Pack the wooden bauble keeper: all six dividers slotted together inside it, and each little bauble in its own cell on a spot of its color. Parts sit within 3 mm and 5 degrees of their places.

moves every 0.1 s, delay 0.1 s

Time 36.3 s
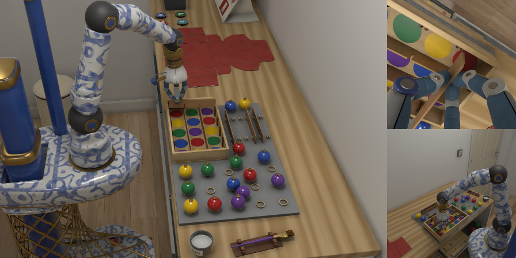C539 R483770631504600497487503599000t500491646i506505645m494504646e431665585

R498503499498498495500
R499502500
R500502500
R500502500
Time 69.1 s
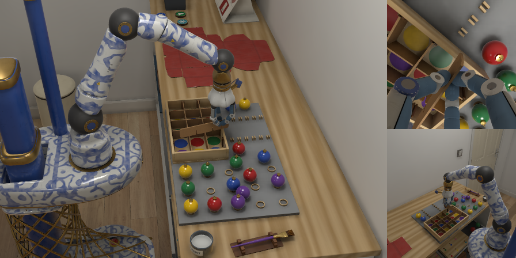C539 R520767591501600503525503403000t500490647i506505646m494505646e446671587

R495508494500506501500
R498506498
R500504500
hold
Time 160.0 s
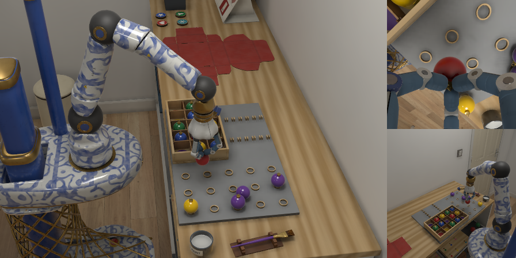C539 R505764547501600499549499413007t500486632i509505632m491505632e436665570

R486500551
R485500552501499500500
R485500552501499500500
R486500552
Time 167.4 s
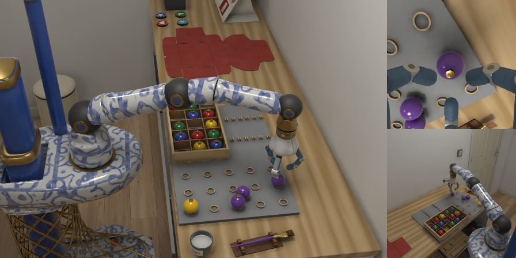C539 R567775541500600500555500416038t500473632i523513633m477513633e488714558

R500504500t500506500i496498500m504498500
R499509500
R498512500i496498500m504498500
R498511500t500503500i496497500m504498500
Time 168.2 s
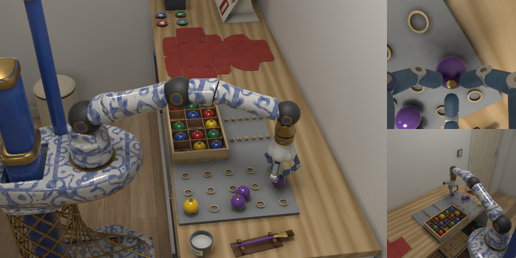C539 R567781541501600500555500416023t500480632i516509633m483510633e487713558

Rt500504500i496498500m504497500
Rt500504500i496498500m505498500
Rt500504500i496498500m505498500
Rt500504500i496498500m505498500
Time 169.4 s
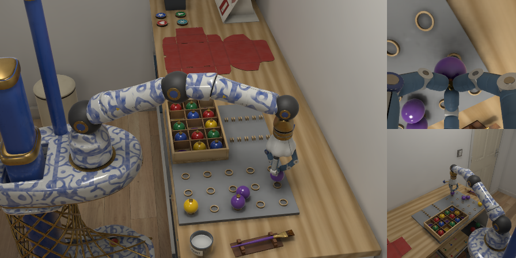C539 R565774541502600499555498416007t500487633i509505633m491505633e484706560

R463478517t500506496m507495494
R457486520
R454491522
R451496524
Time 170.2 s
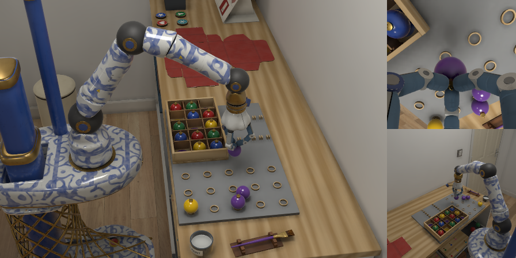C539 R529764559503600499555498416006t500488633i509505633m491505633e452672570

R449500524
R451500523500500502500
R453500522500500502500
R456502521
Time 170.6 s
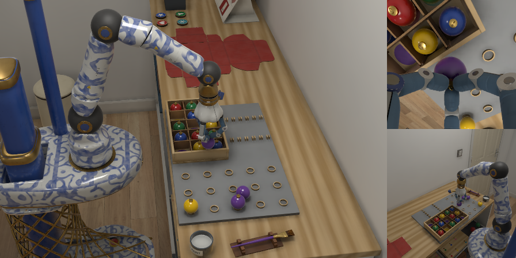C539 R510764568502600499555498416006t500488633i509505633m491505633e435665572

R461503519500500502500
R471505514
R482505509
R493503504
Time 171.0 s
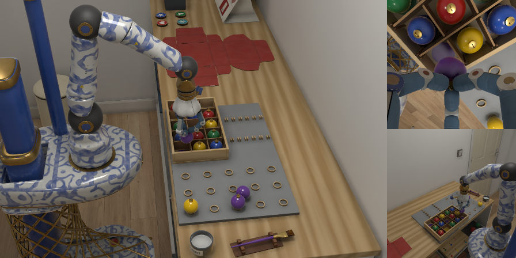C539 R491766577500600499555499416006t500488633i509505633m491505633e422662572

R498501501
hold
R500500499500500501500
hold
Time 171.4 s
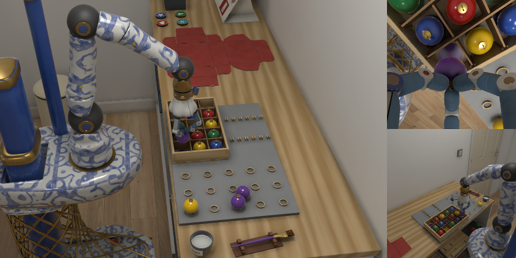C539 R489767578500600499555499416006t500488633i509505633m491505633e421662572

hold
R499506500500500499500
R498513499
R498518499500500499500
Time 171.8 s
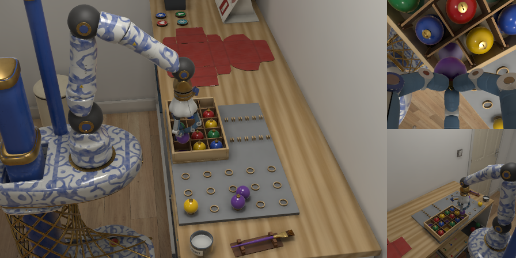C539 R489768578500600499555499416006t500488633i509505633m491505633e421662572

R499521499
R499520499
R500516500
R500512500
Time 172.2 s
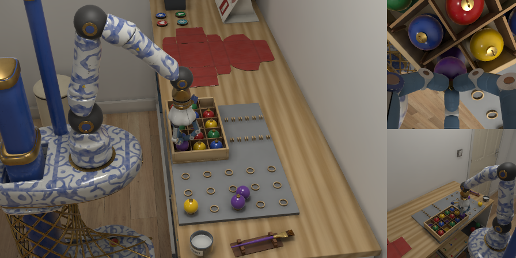C539 R488775577500600499555499416006t500488633i509505633m491505633e426662573

R500508500
hold
R500501500
hold
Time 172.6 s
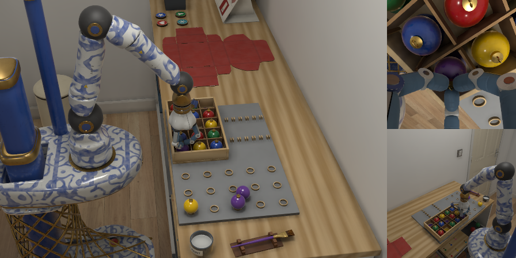C539 R489780577500600499555499416006t500488633i509505633m491505633e428663573

hold
Rt500504497i495496496m505496496
R500500500t500501499i498499499m502499499
Rt500499500i501500500m499500500
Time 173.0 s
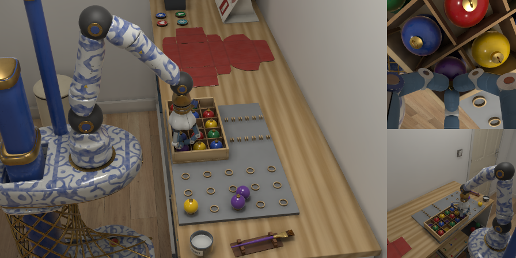C539 R489780577500600499555499416006t500488633i509505633m491505633e428663573

Rt500499500i501501500m499501500
Rt500498500i502501500m498501500
Rt500497500i502502500m497501500
Rt500494500i506503500m494503500
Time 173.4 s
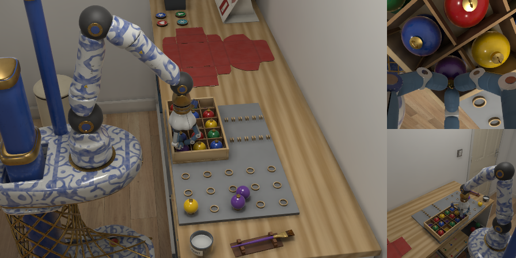C539 R489780578500600499555499416010t500486633i511506633m490506633e429663573

Ri506504500m493504500
hold
hold
R500493495t500498500i503501500m497501500
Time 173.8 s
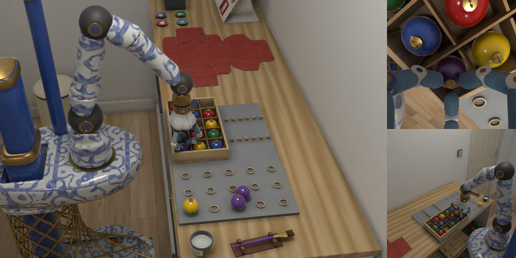C539 R489780578500600499555499416023t500480633i516510633m483510633e429663573

R501487488t500493500i507503500m494504500
R503485475t500493500i506503500m494503500
R505487463
R505491455
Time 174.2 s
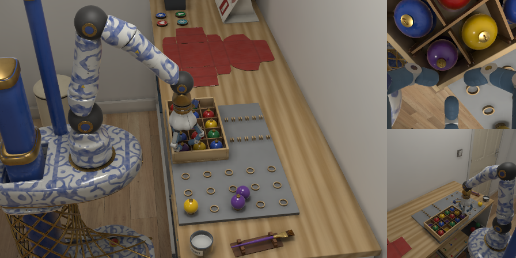C539 R489775570501600499555499416035t500474633i522512633m478513633e426662572

R505495453
R506498451
R506499449
R506499449
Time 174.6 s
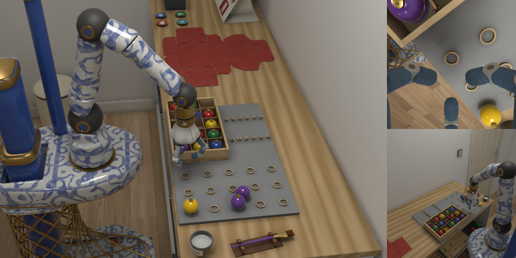C539 R491773549500600500555500416038t500473633i523513633m477513633e428663569

R506500449
R505501452500500500500
R505501455
R505501457
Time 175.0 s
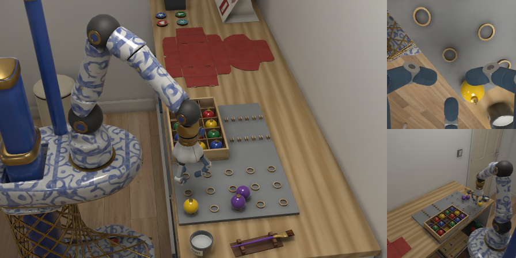C539 R493773530500600500555500417038t500473633i523513633m477513633e435665564

R504503462
R503504473
R502503483
R501502492
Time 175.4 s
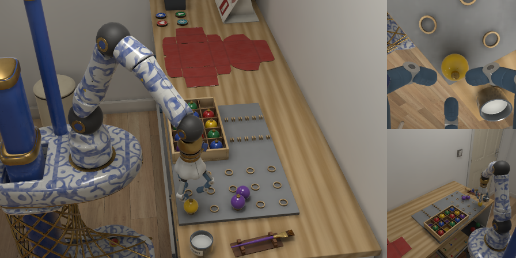C539 R495774514500600500555500416038t500473633i523513633m477513633e442668558

R500501497
hold
hold
R501505501t500504500i497499500m503499500
R501510501t500506500i495497500m505497500
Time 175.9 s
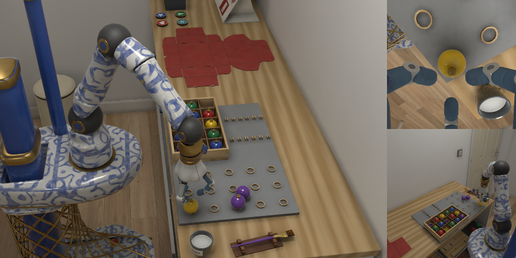C539 R495775512500600500555500416038t500473633i523513633m477513633e443669557

R501513501t500506500
R500512500i495497500m505497500
R500511500t500503500i495497500m505497500
R500508500t500503500i495497500m505497500
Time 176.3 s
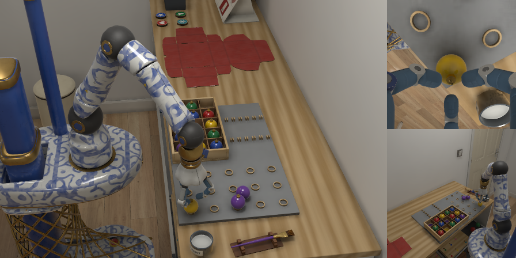C539 R496780513500600500555500416026t500479633i518510633m481511633e446670557

R500504500t500503500i495497500m505497500
Rt500504500i495497500m505497500
Rt500504500i495497500m505497500
Rt500505500i495497500m505497500
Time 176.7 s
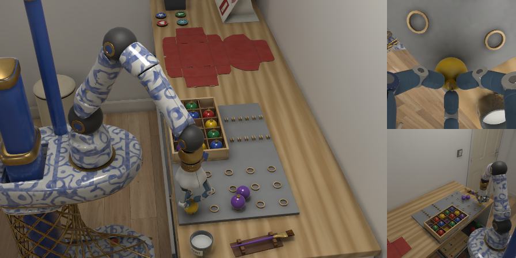C539 R496782513500600500555500416015t500483633i513507633m487507633e447671556

Rt500505499i495497499m505497499
Rt500505499i499500499m501500499
Rt500501498i497498497m503498497
Rt500502497i495497495m505497495
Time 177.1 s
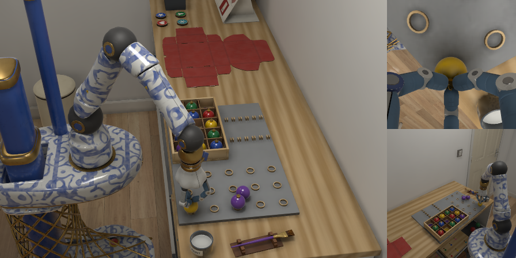C539 R496782513500600500555500416007t500487633i509505634m491505634e447671556

R500499500
R500490501t500503498i494497497m506497497
R499480504t500504498m506497496
R498472511i493496496m507496496
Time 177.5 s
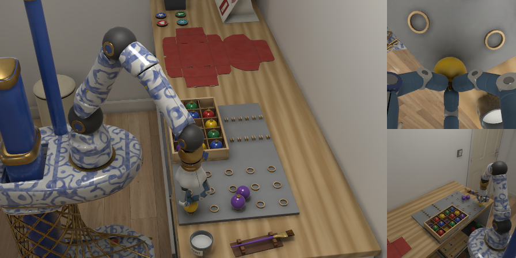C539 R496780513500600500555500416007t500487632i509505632m491505632e446670556

R498469520t500505498i492496495m508496495
R497472531
R495478541
R494486547
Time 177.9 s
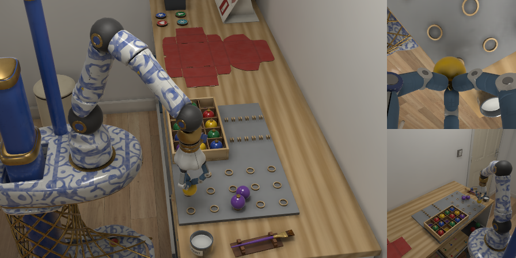C539 R495768521501600499555499416006t500487633i509505633m491505633e436666562

R493492551
R493496554
R493499555
R493500555
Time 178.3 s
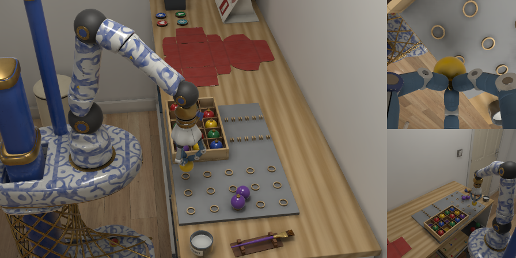C539 R492764543501600499555499416006t500487633i509505633m491505633e425662568

R493500556
R493500556501500501500
R493500556
R493500556
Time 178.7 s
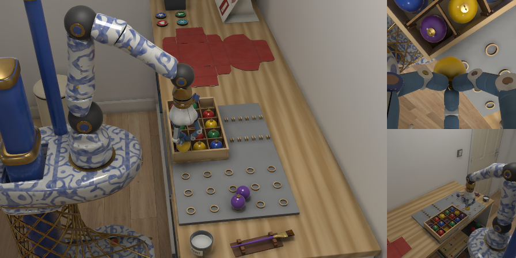C539 R489764563501600499555499416006t500487633i509505633m491505633e419661570

R493500556
R493501556
R494501555
R494501554
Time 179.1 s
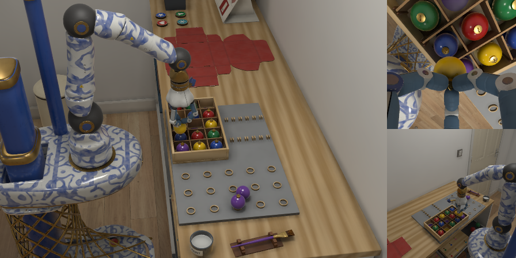C539 R486764590500600499555499416006t500487633i509505633m491505633e418661573

R494501552
R494502549t500505497i492496494m508495494
R495504545
R496505533
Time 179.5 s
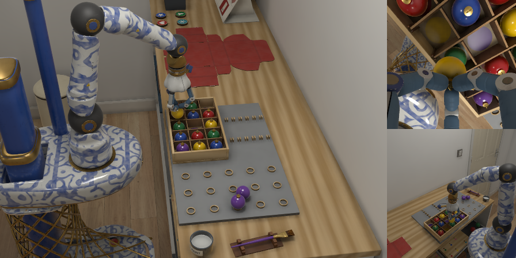C539 R484765610500600499555499416006t500487633i509505633m491505633e423662577

R498506520
R499504509
hold
hold
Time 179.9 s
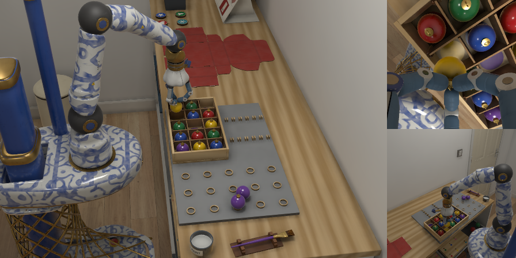C539 R483767622500600499555499416006t500487633i509505633m491505633e427663581

hold
hold
R502505499499500500500
R503512499498500500500
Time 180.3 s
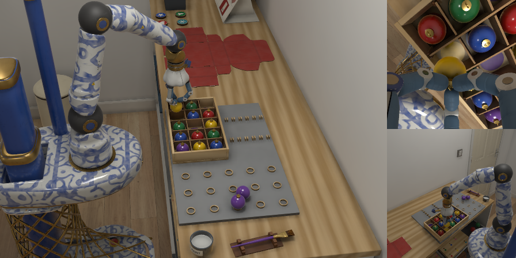C539 R483767622500600500555500416006t500487633i509505633m491505633e427663581

R503519499
R501522499
R500520499
R500517500500500500500
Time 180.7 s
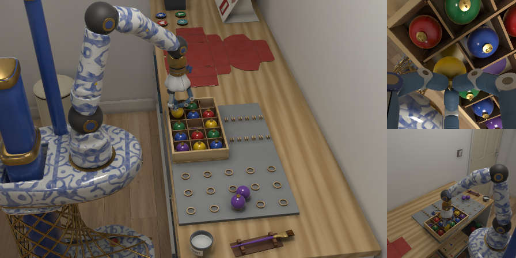C539 R484774622500600498555498416006t500487633i509505633m491505633e431665583

R500512500
R500508500
hold
hold
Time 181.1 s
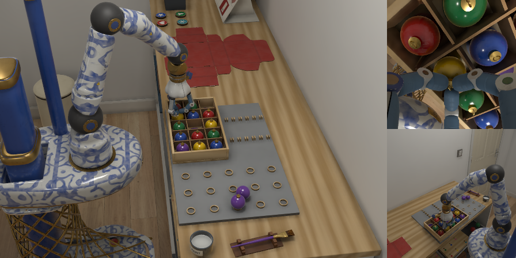C539 R484780622500600498555498416006t500487633i509505633m491505633e435666585

hold
R500500500t500502498i496498497m504497497
R500501500t500500501i499500500m501500500
Rt500499500i501501500m499501500
Rt500498500i502501500m498501500
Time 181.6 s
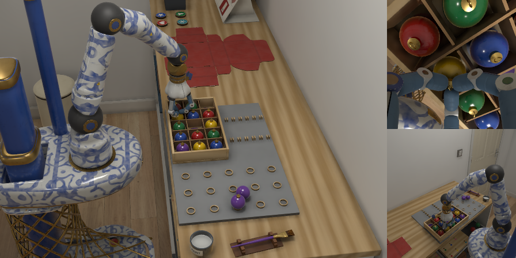C539 R484780622500600498555498416006t500487633i509505633m491505633e435666585

Rt500498500i503501500m497501500
Rt500497500i503502500m497502500
Rt500494500i507504500m493504500
Rt500496499m494504499
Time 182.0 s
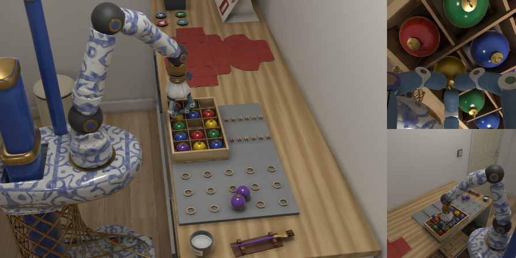C539 R484780622500600498555498416012t500484633i511506633m489507633e435666585

Ri505503499
Rt500502500i501500500m499500500
R501495497t500496500i504502500m496502500
R503488492t500492500i507504500m493504500
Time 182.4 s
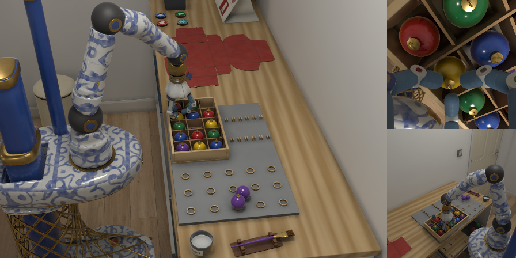C539 R484780622500600498555498416023t500481632i517510633m483510633e435666585

R509485481
R516486468t500496500m496502500
R520489459
R521493455
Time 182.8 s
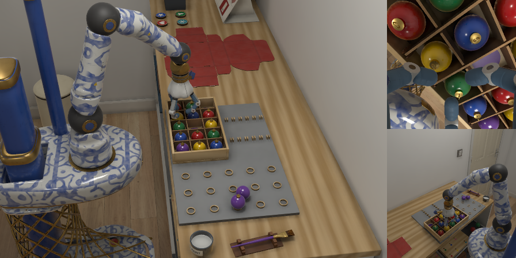C539 R487775614500600498555499416038t500473632i523513633m477513633e432665581

R522497453500500500500
R524499451
R524500451
R523500451
